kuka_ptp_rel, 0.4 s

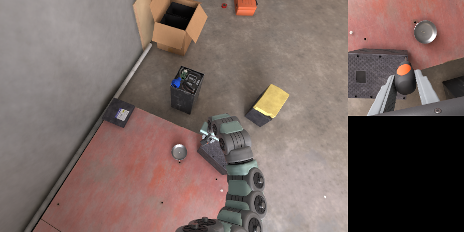R joints 24 1 29 26 60 -33 -139, 391 -283 395, 0 0 -100, 81 59 0, 34. Torso joints 95. Base. Head -26 69. Camera 271 -25 1288, 33 -16 -93, -43 -90 0

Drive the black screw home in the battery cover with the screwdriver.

PTP_REL {A1 3.53, A2 0.17, A3 -2.39, A4 0.83, A5 -4.35, A6 -1.00, A7 43.34}
GRIP(24.6)
SET_torso({t1 -1.3})
